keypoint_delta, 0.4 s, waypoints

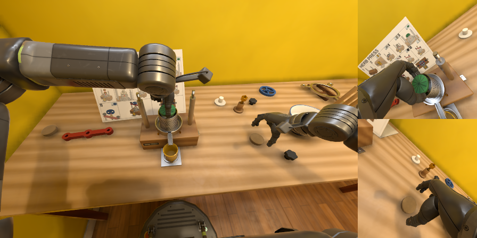R 347 430 294, 0 100 0, -14 0 99, 85, tips 15 -3 124, 24 97 126, 6 96 125, -10 41 66, -22 39 59. L -40 314 322, 0 100 0, 14 0 -99, 52, tips 15 -12 124, 24 -79 125, 6 -79 125, -10 -43 56, -22 -42 51. Base. Head -5 45. Camera 487, 0 76 65, 100 0 0

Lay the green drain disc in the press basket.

R500503500499500504501500495t500503500i500498500m500497500r500500500l501500500 L499503501499499515503499485t501488499i500506500m500506499r500501500l501501500 B500500500 E499500
